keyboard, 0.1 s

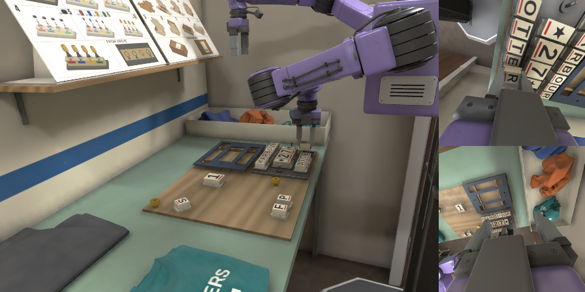R 78 53 1259, 0 100 0, 44 0 90, 94. L 290 368 1038, 0 100 -1, -95 0 31, 33. Base. Camera 452, -2 33 94, 100 5 0

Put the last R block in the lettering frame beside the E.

L> d1 x9
